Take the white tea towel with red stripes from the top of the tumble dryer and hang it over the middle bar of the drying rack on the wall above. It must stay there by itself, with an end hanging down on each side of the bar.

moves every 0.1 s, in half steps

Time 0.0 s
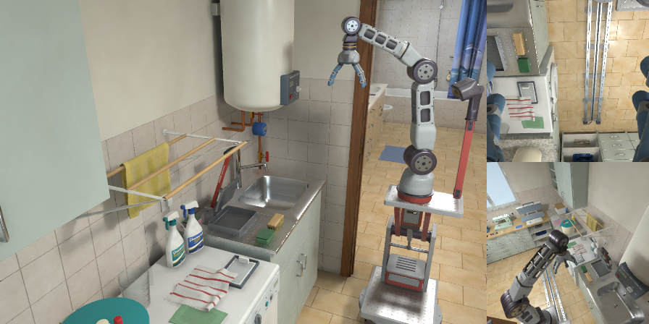C521 R613584717500600499590500456126t518426647i518574647m482574647r482426647e693570711

hold
B502500499
B507500495
B514500489
B521500483
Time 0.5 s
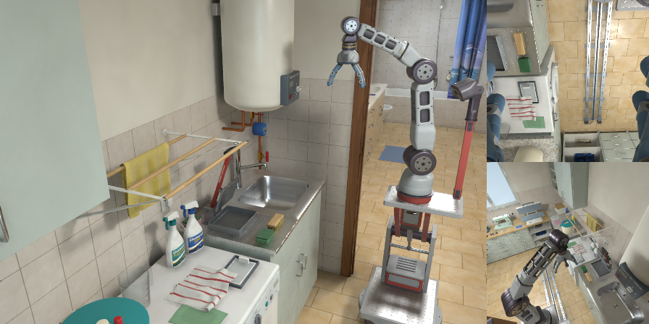C521 R612584716500600499590500455126t518426647i518574647m482574647r482426647e691570709

B528501478
B535502473
B542502469
B548503464
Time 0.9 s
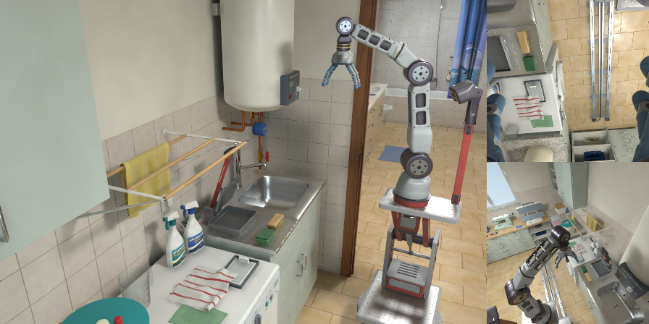C521 R604584712500600499586500449126t518426647i518574647m482574647r482426647e683570699

B554505460
B559507456
B563510452
B567513449
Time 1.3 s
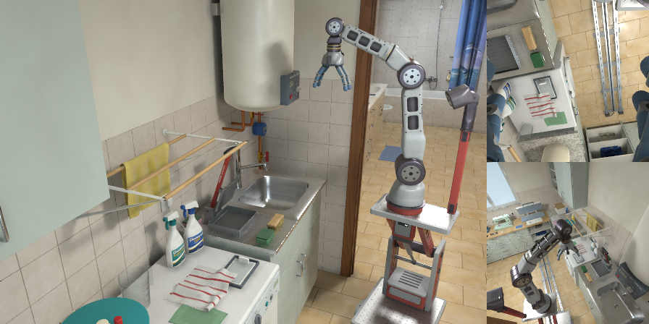C521 R591584705500600499579500439126t518426647i518574647m482574647r482426647e669570682

B570515447
B572518446
B573522445
B573525444
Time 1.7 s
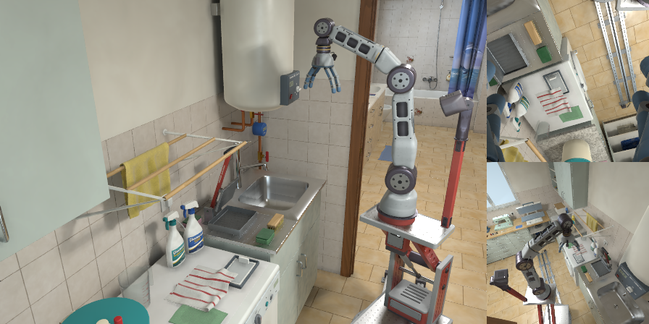C521 R579584695499600499569500427126t518426647i518574647m482574647r482426647e651570661

B572528444
B569530445
B566532446
B563534447
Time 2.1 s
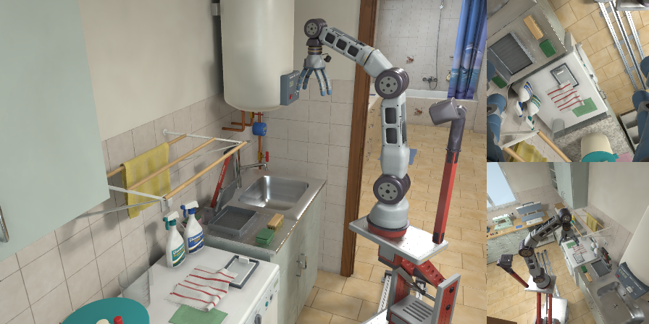C521 R568584685499600499556500417126t518426647i518574647m482574647r482426647e635570640

B559535449
B554534452
B549533456
B543532459
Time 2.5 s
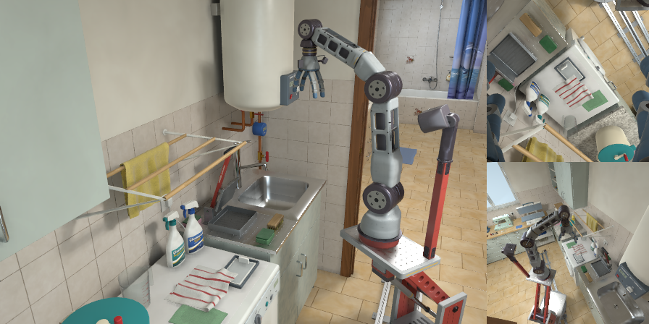C521 R561584676499600500544500410126t518426647i518574647m482574647r482426647e621570622

B538530463
B532527467
B526523473
B521519478
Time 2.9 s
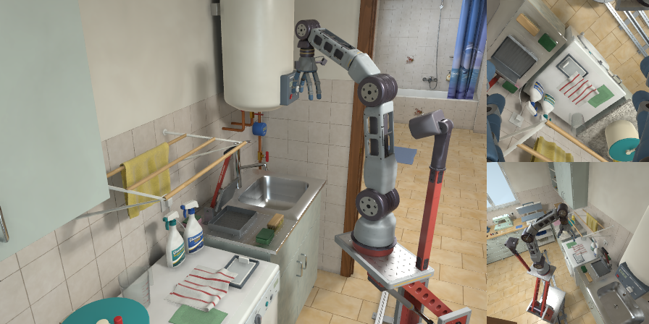C521 R559584669499600500535500406126t518426647i518574647m482574647r482426647e613570610

B516515483
B510511488
B505505494
hold
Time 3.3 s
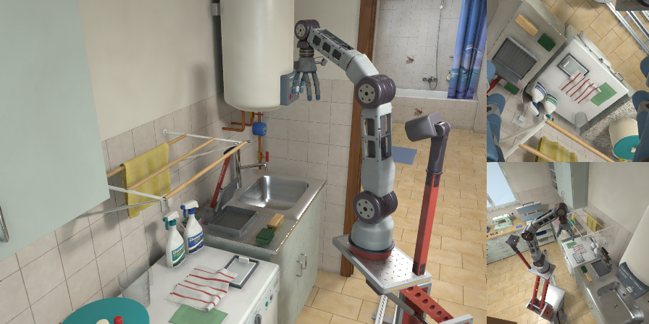C521 R558584667499600500532500405126t518426647i518574647m482574647r482426647e610570606

hold
hold
hold
hold
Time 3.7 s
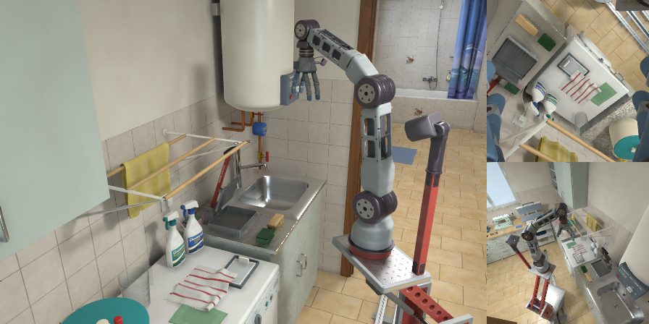C521 R558584667499600500532500405126t518426647i518574647m482574647r482426647e610570606

R499504498
R491520491500502500500t500504500i500496500m500496500r500504500
R481540485500504500500t500507500i500493500m500493500r500507500
R468566476500506500500t500510500i500490500m500490500r500510500
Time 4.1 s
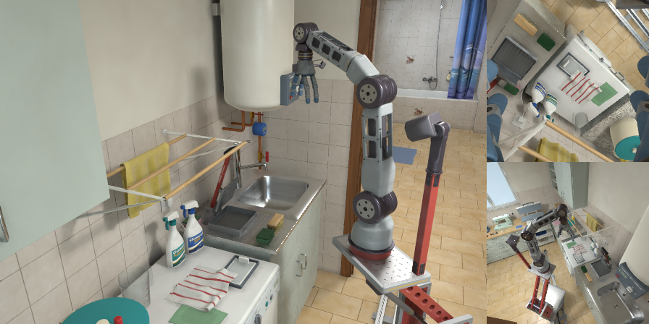C521 R556588666499600500531500405124t518430647i518570647m482570647r482430647e611570604

R460584469500506500500t500510500i500490500m500490500r500510500
R454596463500508500500t500509500i500490500m500490500r500510500
R453600461501508502500t500507500i500489500m500489500r500511500
R453602461501508502500t500505500i500489500m500489500r500511500
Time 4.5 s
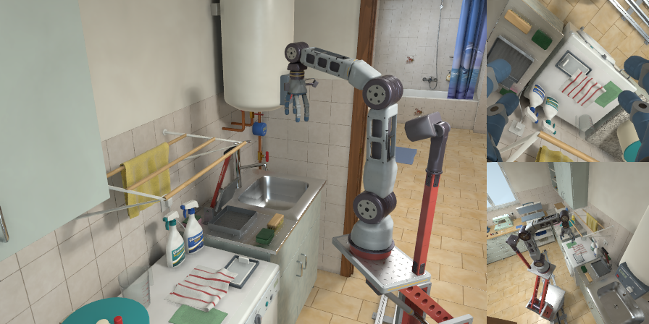C521 R547607659500600500525500403099t518442647i518557647m482557647r482443647e615570599

R453600461500508500500t500505500i500489500m500489500r500511500
R451602462500510500500t500506500i500496500m500496500r500504500
R451602462500508500500t500507500i500496500m500496500r500504500
R453600461499508503500t500503500i500499500m500499500r500501500
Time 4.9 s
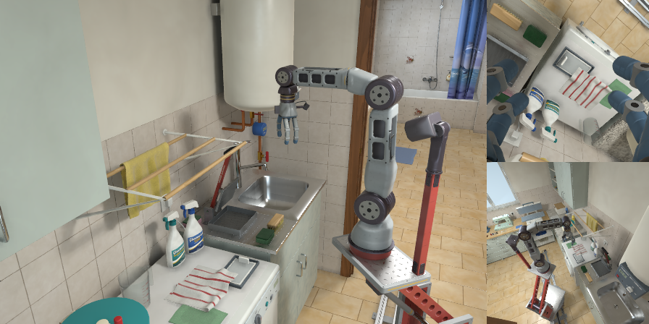C521 R537627651500600500519500402084t518449647i518549647m482549647r482451647e615570598

R451600462499508503500t500504500i500486499m500486499r500514499
R453600461501508502500t500498500i500500499m500500499r500501500
R451602462500508500500t500502500i500501500m500501500r500499500
R451602462500510500500t500503500i500505500m500505500r500495500
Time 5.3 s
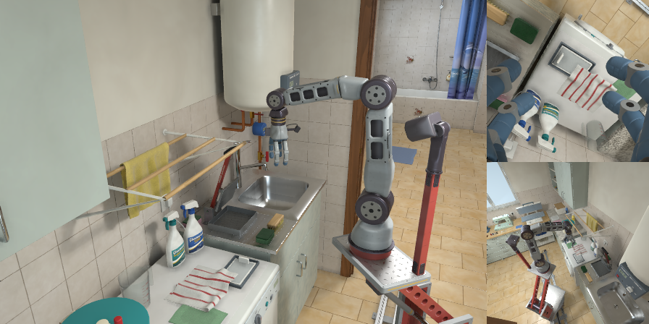C521 R527648643500600500514500401078t518450647i518544646m482544646r482456647e610570601

R452602464498510501500
R453600461499508503500
R451602462501508502500
R453602461501508502500
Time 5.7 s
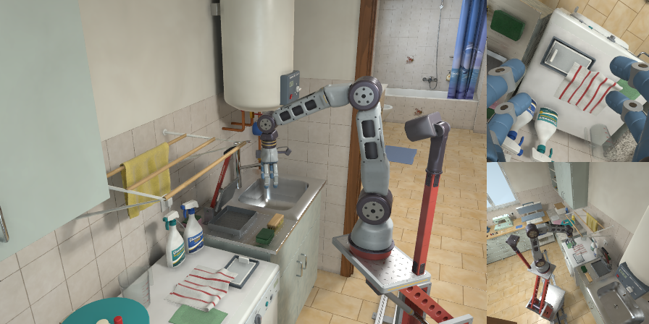C521 R517669635500600500507500400076t518454647i518546647m482546647r482454647e599571604

R451602462500508500500
R451600462498510501500
R450600463498510501500
R451600462499512503500
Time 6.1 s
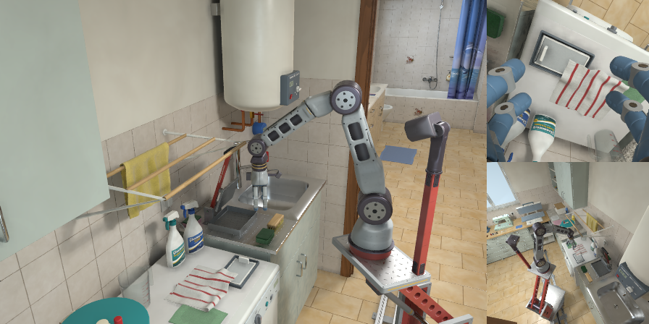C521 R509688628500600500501500400076t518454647i518546647m482546647r482454647e583576607

R449600461501512502500
R445600463500512500500
R443598464500514500500
R442596465499516503500
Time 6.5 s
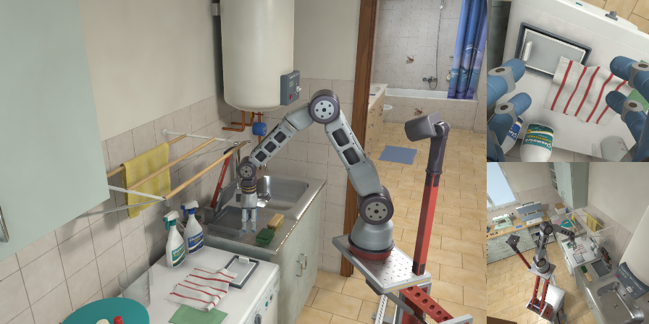C521 R496711620501600500491500400076t518454647i518546647m482546647r482454647e564584607

R439594464499516503500
R432592467501520502500
R427588467500524500500
R427580472500526500500
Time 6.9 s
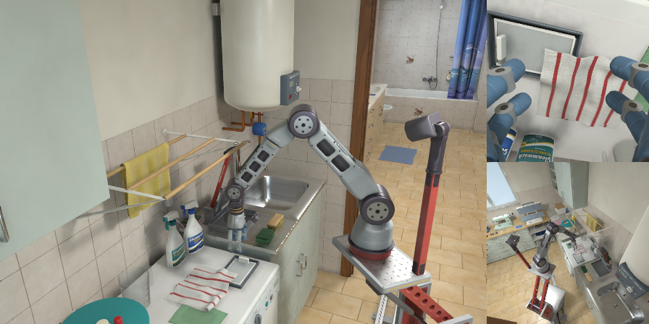C521 R483729613501600500477500403076t518454647i518546647m482546647r482454647e546597606

R429570475499526503500
R443554480499522503500
R459538485501516502500
R480520492
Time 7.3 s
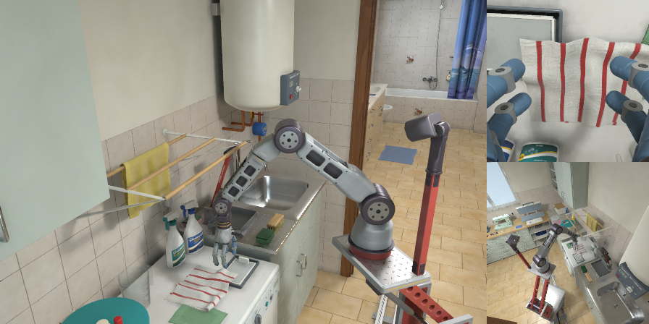C521 R471741608500600500462500407076t518454647i518546647m482546647r482454647e534609604

R492508497500504500500
hold
hold
R499500503t500501500i500498500m500498500r500502500
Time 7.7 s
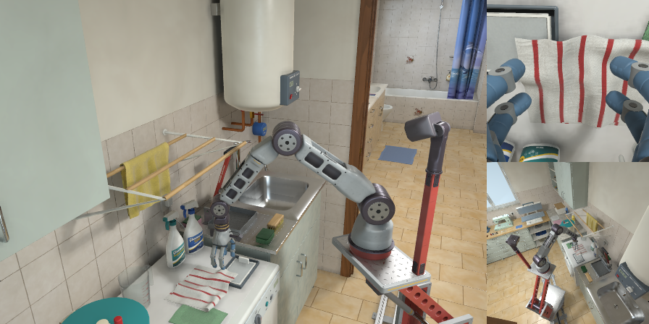C521 R470742608501600500460500408076t518454647i518546647m482546647r482454647e533610604

R492508511t500505500i500495500m500495500r500505500
R484520522t500508500i500491500m500491500r500508500
R475534531t500511500i500489500m500489500r500511500
R470542538t500511500i500488500m500488500r500512500
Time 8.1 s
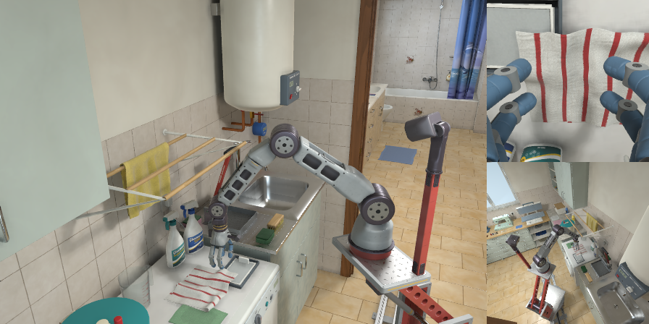C521 R467746612501600500461500408061t518461647i518539647m482539647r482461647e530614606

R461550547499502503500t500503500i500496500m500496500r500504500
R457554553t500513497i500481496m500481496r500519496
R454558555501502502500t500503500i500498500m500498500r500502500
R454556555t500503500i500497500m500497500r500503500
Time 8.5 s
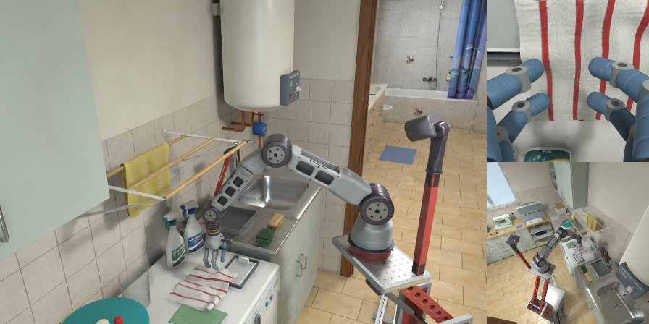C521 R458757622500600500459500409035t518473646i518525645m482525645r482475645e524627612

R457556553501502502500i500504502m500504502r500496502
R464556548i500502501m500502501
R471552535500502500500r500499500
R480546526
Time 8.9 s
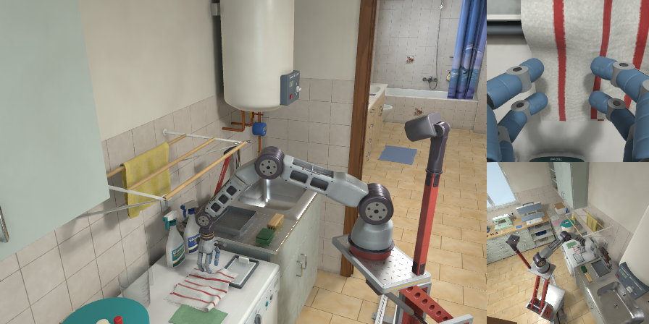C521 R451768631500600500458500409042t518471647i518529647m482529647r482471647e518641618

R487538518
R492530511
R495520503
R498510501
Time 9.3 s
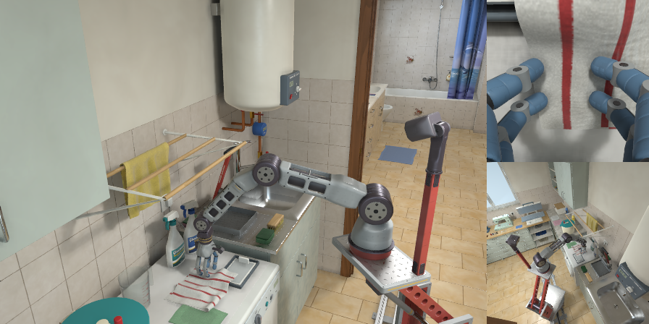C521 R448774634500600500458500409042t518471647i518529647m482529647r482471646e516648620

R500506500
R500506500
R500506500
R500506500
hold
